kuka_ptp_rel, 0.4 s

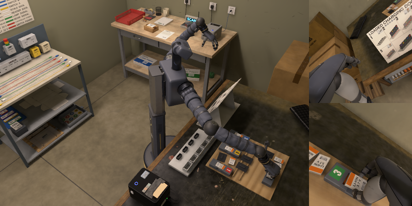R joints 25 90 -45 56 98 -36 19, 421 -795 913, 11 9 -99, 65 -76 0, 19, tips 15 23 124, 15 68 125, 7 44 64, -10 41 57, -21 40 52. L joints 91 59 -38 108 107 -103 7, 420 250 1255, 0 0 -100, -65 76 0, 96, tips 15 12 123, 21 -106 124, 4 -106 125, -13 -107 122, -28 -104 102. Torso joints 692. Base. Camera -484 -1531 2362, 17 73 -66, 97 -26 -4

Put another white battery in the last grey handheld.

R: PTP_REL {A1 1.68, A2 -0.44, A3 1.89, A4 0.61, A5 -7.25, A6 -3.50, A7 7.42}
R: GRIP(3.6)
R: SET_middle({middle_x 0.0, middle_y 1.0, middle_z 0.3})
R: SET_ring({ring_x -0.9, ring_y 0.7, ring_z -0.5})
R: SET_little({little_x -0.4, little_y 1.0, little_z -0.9})
